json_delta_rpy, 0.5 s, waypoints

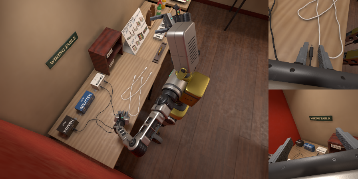R 340 -126 598, 72 69 -7, 70 -72 2, 110. L 305 305 44, 26 -75 -61, -95 -32 0, 25. Base. Camera 27 625 1239, 24 -40 -88, -85 -53 1

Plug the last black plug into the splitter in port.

{"right": {"position": {"x": 0.0, "y": 0.1, "z": 0.0}}, "left": {"position": {"x": -0.1, "y": -1.3, "z": -30.2}, "rotation": {"roll": 0.0, "pitch": 0.0, "yaw": 4.0}}, "base": {"forward": 0.1, "left": 0.0, "turn_left": 0.0}}
